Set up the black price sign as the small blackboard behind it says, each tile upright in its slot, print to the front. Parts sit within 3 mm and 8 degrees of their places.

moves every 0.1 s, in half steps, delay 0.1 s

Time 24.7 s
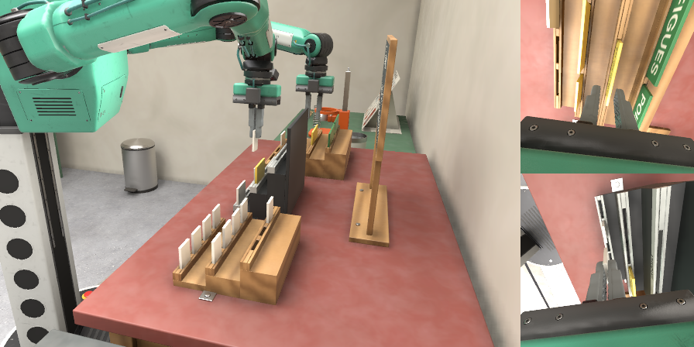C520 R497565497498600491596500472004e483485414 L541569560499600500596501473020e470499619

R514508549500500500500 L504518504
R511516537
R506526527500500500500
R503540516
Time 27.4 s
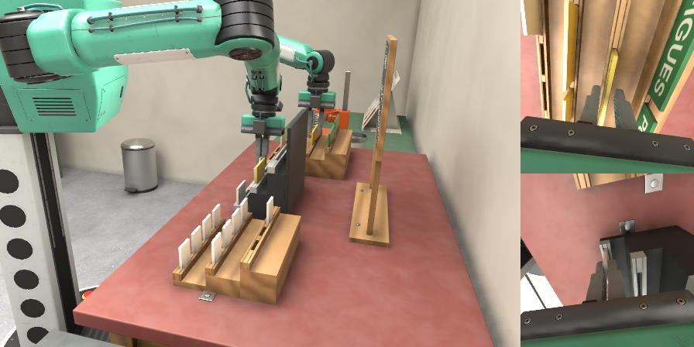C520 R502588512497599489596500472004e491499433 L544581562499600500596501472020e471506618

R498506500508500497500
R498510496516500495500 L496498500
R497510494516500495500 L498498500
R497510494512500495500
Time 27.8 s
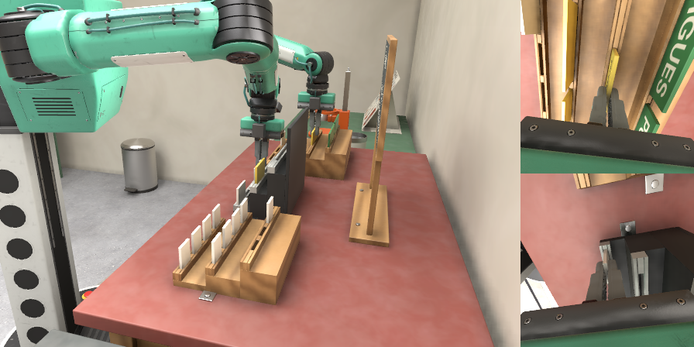C520 R502590511499600496596500472004e490500429 L544582562500600500596500472004e471506618

R496506496508500497500
hold
hold
R498500500500500500516
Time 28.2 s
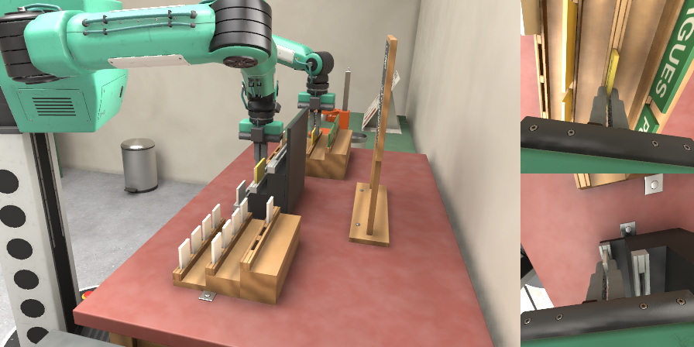C520 R501591511501600501596499472004e489501425 L544582562500600500596500472004e471506618

hold
hold
hold
R498496498 L498496500
R496480496 L498478500
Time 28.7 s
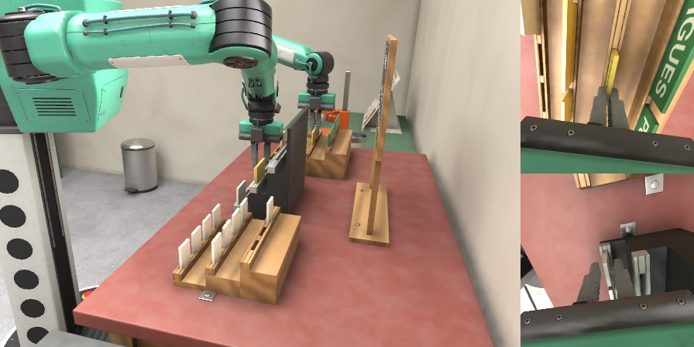C520 R501592511501600501596500472020e489501425 L544582562500600500596500472004e471506618

R497462492 L496458498
R490452473 L487446489502500500500
R482452452 L474448476
R478458430 L460456454
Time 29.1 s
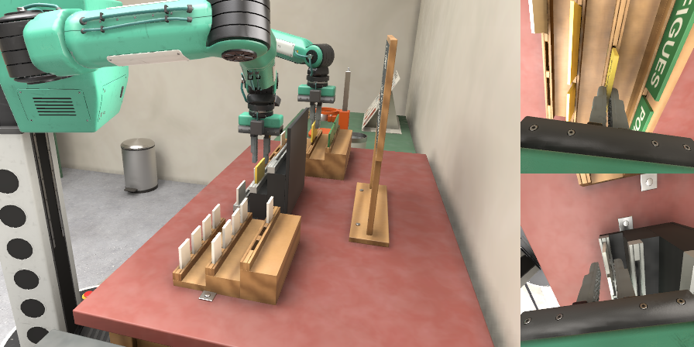C520 R501585508501600501596499472020e488498421 L543575561500600501596501472004e471503619

R474468413e465476418 L446466437502500500500
R471478403e458480412 L436478426
R469482403 L433488424
R469484403 L433492422500500500500e513484469
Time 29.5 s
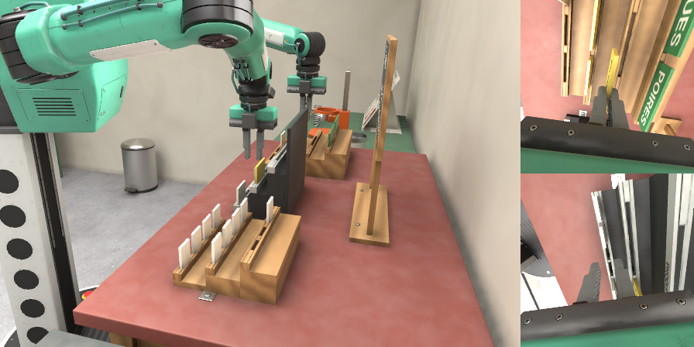C520 R496578490501600501596499472020e481492403 L532568549500600502596501472004e471498617

R471484405 L437494418
R471486403 L442494414502500500500
R473486403 L448494411
R475484403e423500425 L454494409
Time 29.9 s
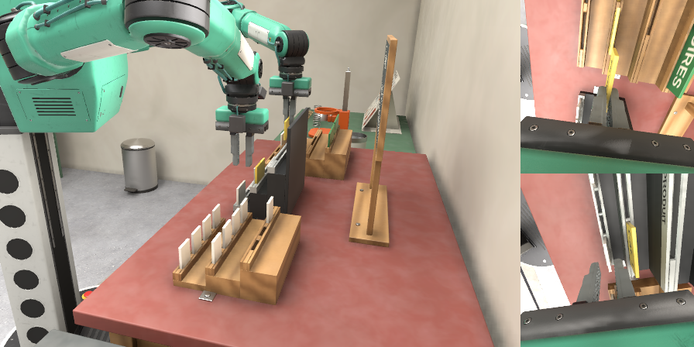C520 R490575469501600501596499472020e467492382 L519567531500600503596501472004e474494609

R479484404498500500500 L458494408500500498500
R485484402 L464496406
R491486401 L468502407502500500500
R503488402 L473514417
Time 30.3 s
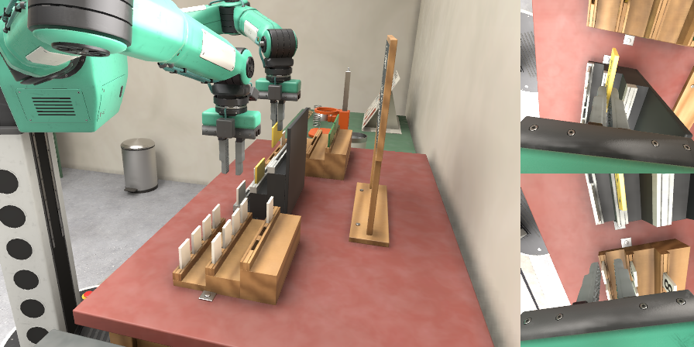C520 R485572447501600501596499472020e447494364 L510566510501600504596500472004e479493594

R513492407 L478524434
R515506423 L486532461
R511520441e463514483 L491532483
R505530464 L496520498
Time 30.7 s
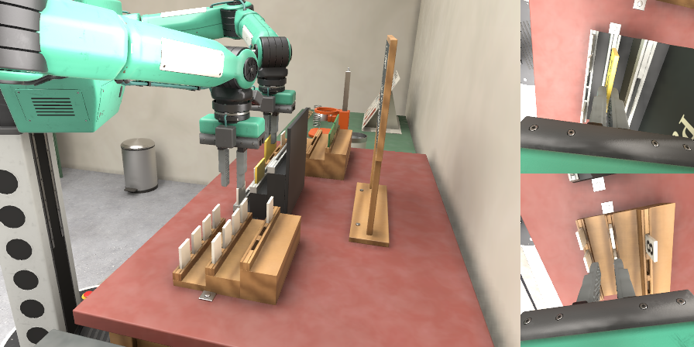C520 R488571426501600501596499472020e430500354 L506571495500600505596501472004e482497581

R501530486 L498504500500500498500
R498518496 L498498502
R498504500
hold
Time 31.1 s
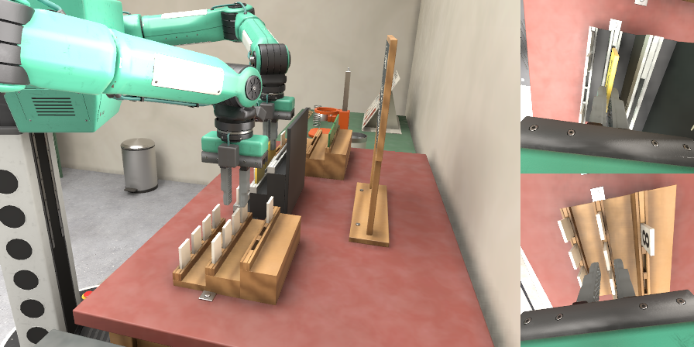C520 R489577421501600501596499472020e428502353 L506574494501600505596500472004e482498580

hold
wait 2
R498498504 L500498504
R497498506
L498498504
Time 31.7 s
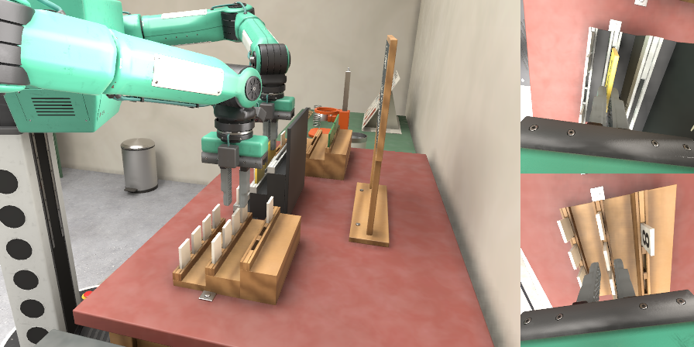C520 R489577421501600501596499472020e428502353 L506573494501600505596500472004e482498580

hold
hold
R498506500 L498504502
R500516500 L498512502
R500524502 L500514502
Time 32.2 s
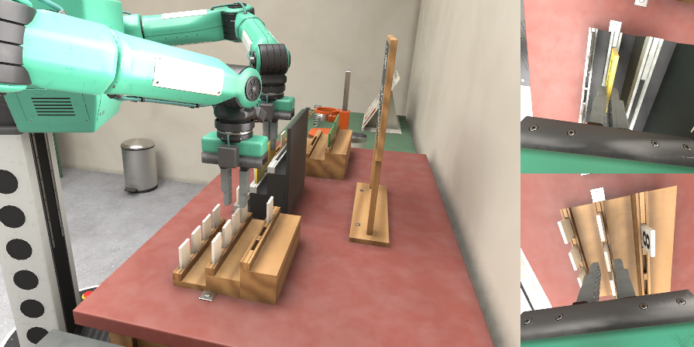C520 R489578422501600501596499472020e428502353 L506574494501600505596500472004e482498580

R498526502 L500510502
R496524502 L498506500
R498518502 L496502498
R498512502 L496502498
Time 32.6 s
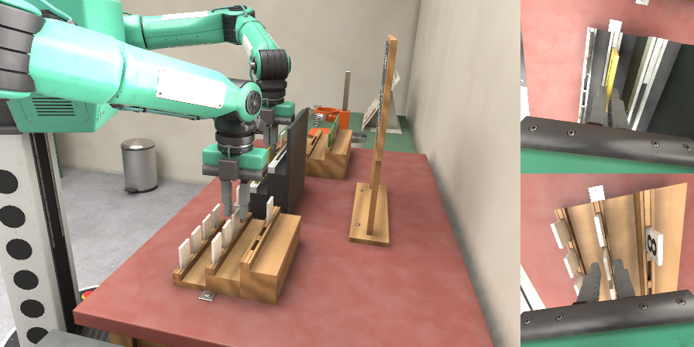C520 R489584422501600501596499472020e430503354 L506577494501600505596500472004e482500580

R498506502500500500480e506510503 L496504500
Re502512500 L498506502498500502500
L498508502494500501500
L498510504492500501500
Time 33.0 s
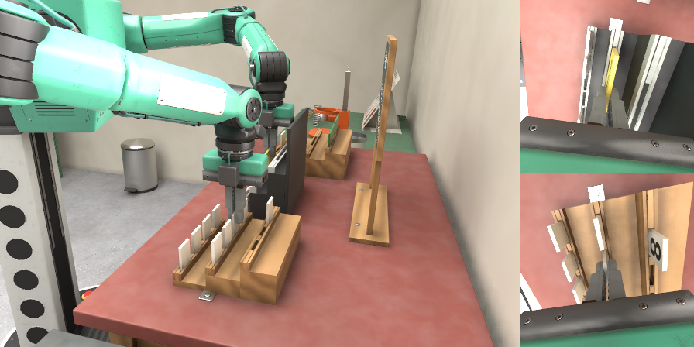C520 R489586422501600501596499472004e430505354 L506578494501600505596501472004e482501579

R498498502 L497510506494500501500
hold
hold
hold
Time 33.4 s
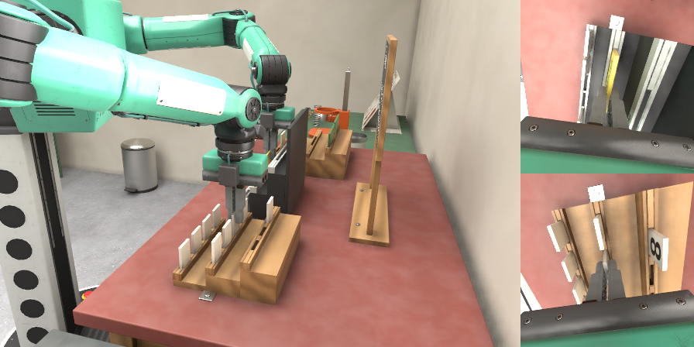C520 R489586422501600501596499472004e430505354 L506580494500600500596500472004e482503582

R498478502498500500500 L498500502500500500516
R498458504 L498498502
R495444514498500502500 L500478504
R489442527498500502500 L501456510e498474504
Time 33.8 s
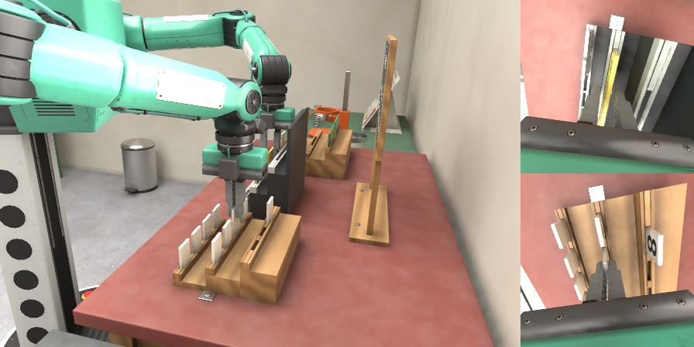C520 R489582422501600500596499472004e429504354 L506580494500600500596500472020e482503582

R481456551496500502500 L505446531e494466524
R477474572 L513450553
R482488589496500502500e577474541 L525464579
R493496598e593468559 L533476595
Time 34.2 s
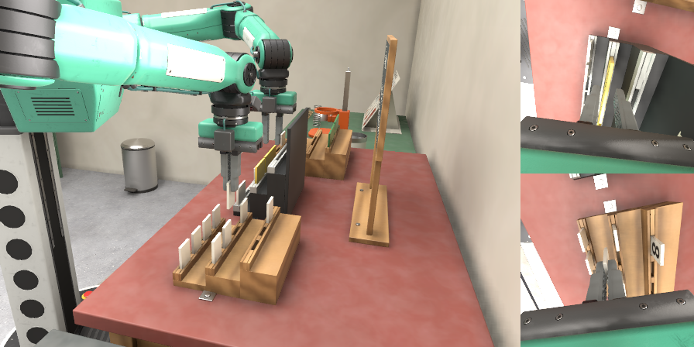C520 R486573432500600498596499472004e436500357 L508570500500600501596500472020e481496588

R503498603498500502500e598474567 L543484598
R511498601498500502500e599482579 L552486593
R517500598496500500500e595484585 L558486588
R521500598496500500500e588488590 L562488586
